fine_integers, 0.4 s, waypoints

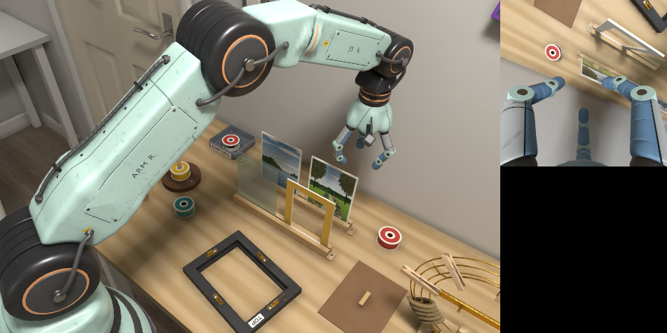R 614 -18 244, 1 1 -100, -18 98 1, 65, tips 0 -41 147, 35 20 146, -35 20 146. Base. Camera 12 -429 841, 43 60 -67, 81 -59 -1
61443,-1763,24430,-2852,31156,189,6471,0,-4082,14655,3470,2026,14640,-3473,1996,14634,0,0,0

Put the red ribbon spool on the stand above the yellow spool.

63702,-11350,22646,-4803,30976,2,6494,0,-4158,14645,3414,2011,14657,-3470,1971,14638,-4,10,0
